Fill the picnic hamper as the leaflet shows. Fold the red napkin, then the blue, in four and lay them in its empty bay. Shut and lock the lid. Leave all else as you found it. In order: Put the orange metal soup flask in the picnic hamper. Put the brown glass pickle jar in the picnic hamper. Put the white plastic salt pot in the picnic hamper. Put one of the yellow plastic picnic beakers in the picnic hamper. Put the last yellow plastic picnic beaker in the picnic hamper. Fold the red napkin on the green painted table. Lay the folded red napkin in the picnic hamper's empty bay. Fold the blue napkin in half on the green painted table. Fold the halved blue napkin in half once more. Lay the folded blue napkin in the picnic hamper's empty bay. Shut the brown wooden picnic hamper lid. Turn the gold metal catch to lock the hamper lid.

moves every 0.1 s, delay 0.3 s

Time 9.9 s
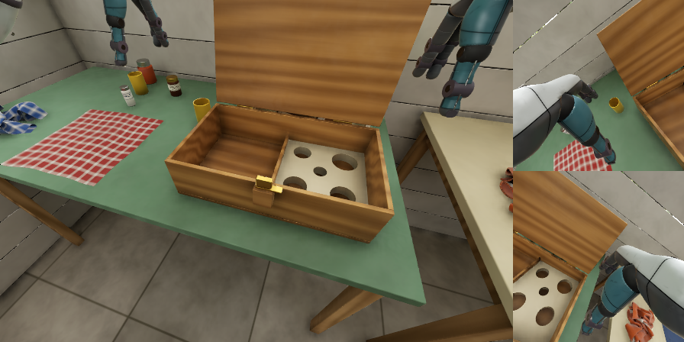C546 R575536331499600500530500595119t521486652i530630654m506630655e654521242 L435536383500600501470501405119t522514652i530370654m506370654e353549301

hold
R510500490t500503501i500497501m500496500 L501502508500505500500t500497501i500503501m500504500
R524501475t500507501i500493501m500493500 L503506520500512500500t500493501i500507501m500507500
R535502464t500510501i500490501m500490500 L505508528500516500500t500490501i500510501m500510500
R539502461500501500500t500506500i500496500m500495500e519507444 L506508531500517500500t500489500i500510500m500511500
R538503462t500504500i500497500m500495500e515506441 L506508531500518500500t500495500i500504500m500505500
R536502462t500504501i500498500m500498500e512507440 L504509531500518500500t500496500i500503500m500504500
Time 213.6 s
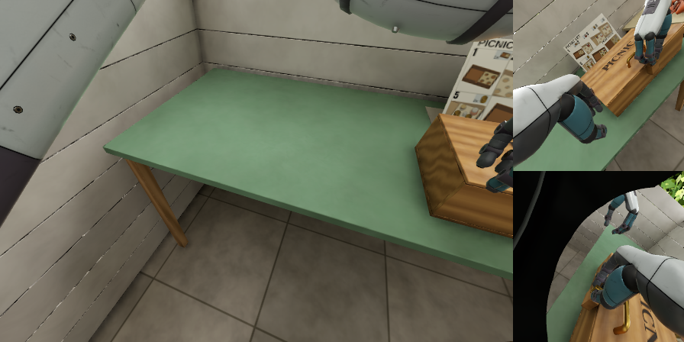C546 R662572289490599504405489530006t523543653i529571655m505568654e665540179 L594556302500600500436500423030t521468653i530417655m506417654e472487331

R500498502500500499500
hold
Rt498517494i500487496m500497499
Rt499506498i500496498m500499499
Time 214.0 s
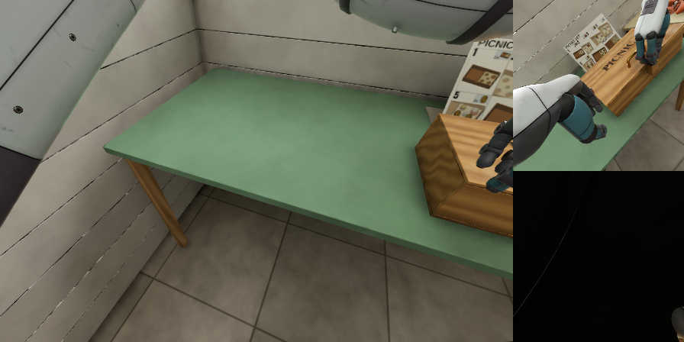C546 R662572289489599503403489523006t523543653i529571655m506568654e665541183 L594556302500600500436500423030t521468653i530417655m506417654e472487331

Rt500499500i500500499m500501500
Ri500501500
Rt499500500i500501500m500501500
Rt499500500i500501500m500501500
Rt499498500i500503500m500503500
Rt499494499i500507500m500509500
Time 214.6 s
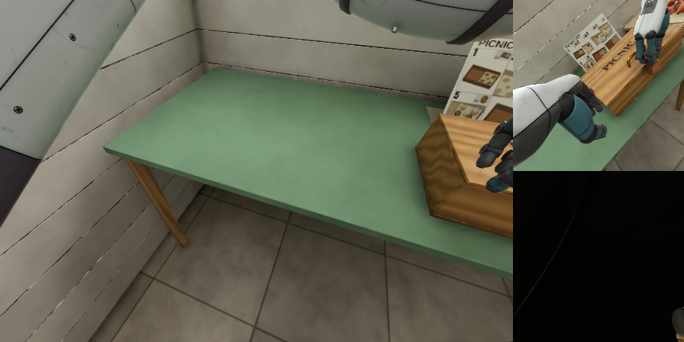C546 R662571289489599503403489523010t524541654i530572655m506569654e665541183 L594556302500600500436500423030t521468653i530417655m506417654e472487331

Rt498490499i500509500m500512500
Rt498493500i500508500
Rt499498500m500505500
hold
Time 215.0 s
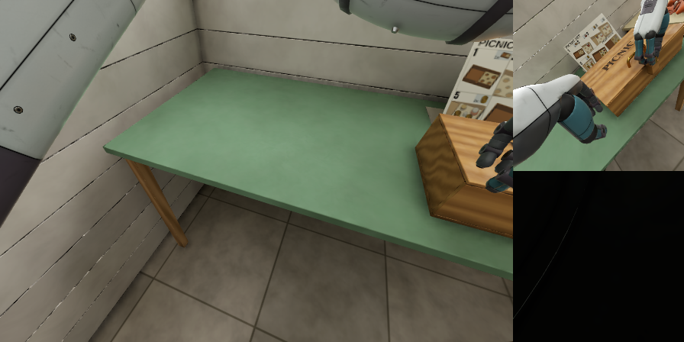C546 R662571289490599503403489523019t523537653i530577655m506576654e665541183 L594556302500600500436500423030t521468653i530417655m506417654e472487331

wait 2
R500497500
R500486500
R500476499
R502472495499504499500
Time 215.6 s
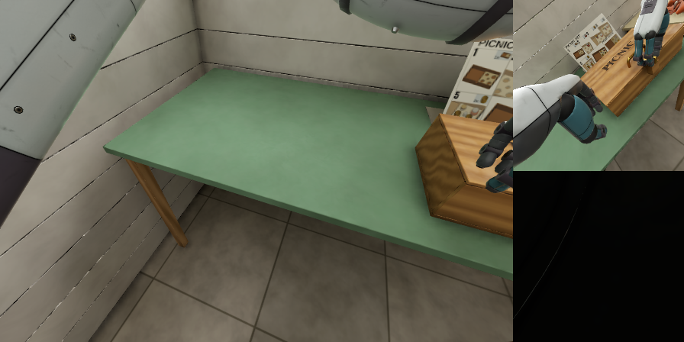C546 R662571289490599503403489523030t522533653i530583655m506583654e665541183 L594556302500600500436500423030t521468653i530417655m506417654e472487331

R504473491499509498500
R507476487499513498500
R508479484499516498500
R509479483499517498500
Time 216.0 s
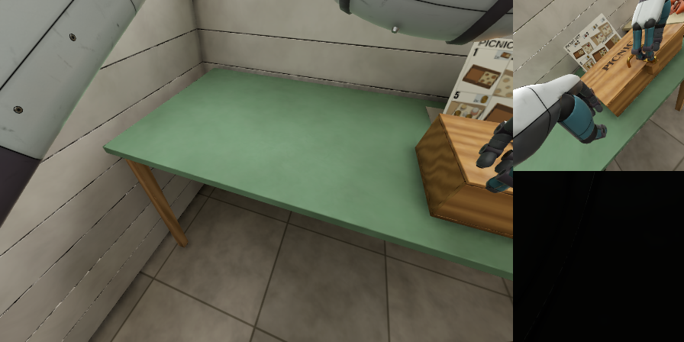C546 R662563288490599503404490525030t522533653i530583655m506583654e665540184 L594556302500600500436500423030t521468653i530417655m506417654e472487331

R509479482498517497500
R509480482498518497500
R509480483499518498500
R510479483499517498500
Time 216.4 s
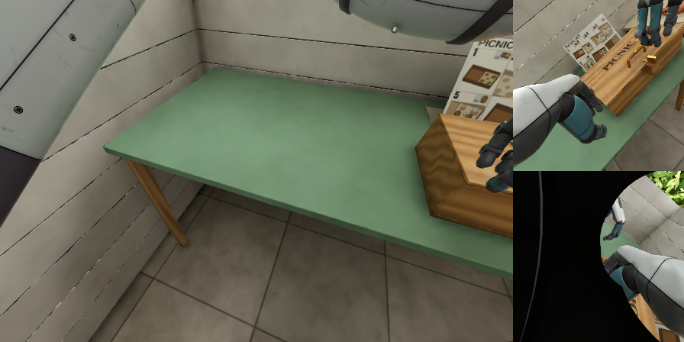C546 R666553282494600502411494546030t522533653i530583655m506583654e664536174 L594556302500600500436500423030t521468653i530417655m506417654e472487331

R509481484499516497500
R505489490499510498500
hold
R500500500
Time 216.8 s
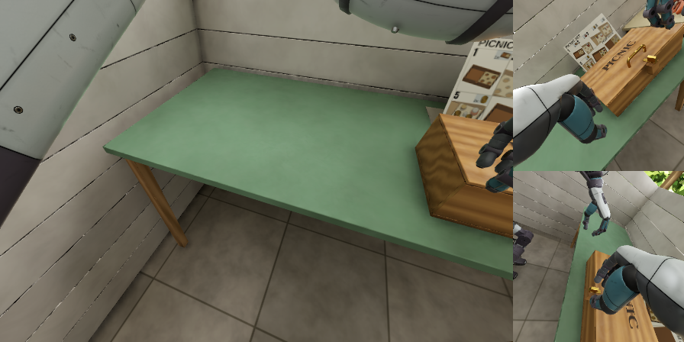C546 R670544275498600501426498568030t522533653i530583655m506583654e662532163 L594556302500600500436500423030t521468653i530417655m506417654e472487331

R501500501500500500500
R500500500
hold
hold
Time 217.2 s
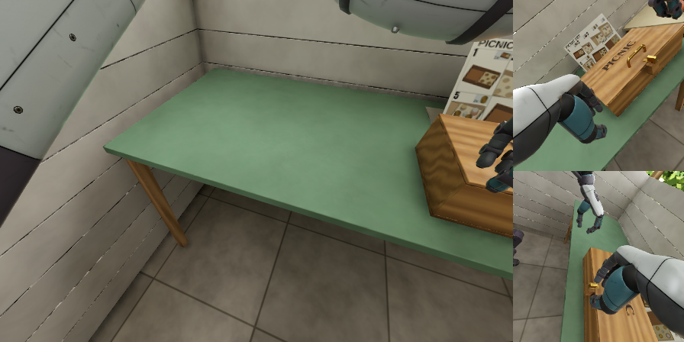C546 R671541272500600500433500574030t522533653i530583655m506583654e661530159 L594556302500600500436500423030t521468653i530417655m506417654e472487331

hold
hold
hold
hold
